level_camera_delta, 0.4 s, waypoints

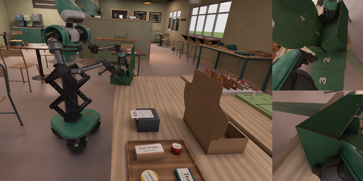R -96 486 1317, 69 66 -28, 9 31 95, 4, tips 16 43 123, 20 63 125, 4 61 124, -12 57 121, -28 61 109. L -135 426 1724, 16 98 -12, -46 18 87, 96, tips 15 12 123, 21 -102 125, 4 -106 125, -13 -107 122, -27 -101 104. Base. Camera 1315, 2 39 92, 100 -5 0

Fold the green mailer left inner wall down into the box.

R501511499497501500496t502526487i501487496m500494498r500500500l500500500 L485566567464497476500t500500500i501496499m500500500r500500500l500497498 B500500499
